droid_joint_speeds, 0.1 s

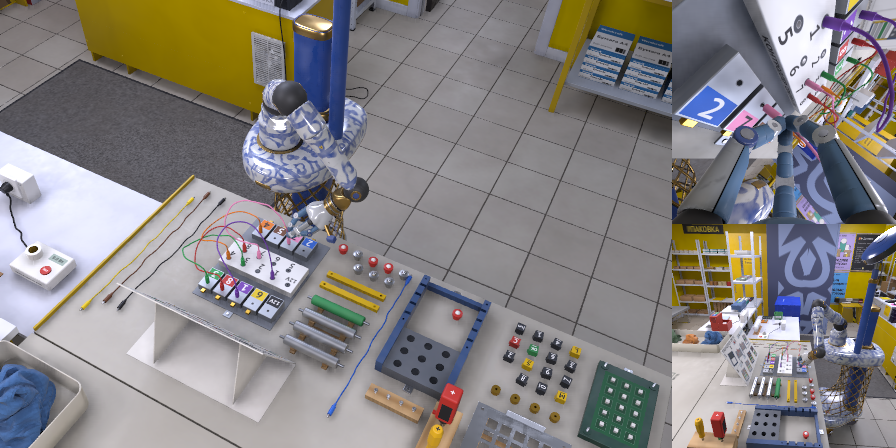R joints -35 50 35 108 -66 83 170, 378 245 921, 45 -60 -66, 30 -60 74, 0, tips 0 -4 148, 6 5 149, -6 5 148. Torso joints 573. Base. Camera 1516 963 2382, -62 -31 -72, -49 87 4

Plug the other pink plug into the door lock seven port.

[-0.03, 0.05, -0.02, -0.01, -0.02, -0.01, 0.03, 0.95, 0.000, 0.000, 0.000, 0.000, 0.000, 0.000, 0.000, 0.000, 0.000, 0.000, 0.000, 0.000, 0.00]
